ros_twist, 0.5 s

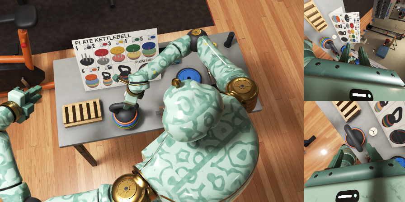R 384 -15 272, 23 16 -96, 59 -81 1, 70. L 529 263 502, 35 -74 -57, 24 -51 82, 26. Base. Camera -84 258 1462, 30 -27 -92, -67 -75 0

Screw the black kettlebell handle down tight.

right_twist: {linear: {x: -0.014, y: -0.010, z: 0.020}, angular: {x: 0.09, y: -0.12, z: 0.00}}
right_gripper: {position: 0.070}
left_twist: {linear: {x: 0.000, y: 0.000, z: 0.000}, angular: {x: 0.00, y: 0.00, z: 0.00}}
left_gripper: {position: 0.026}
cmd_vel: {linear: {x: 0.000, y: 0.000}, angular: {z: 0.000}}
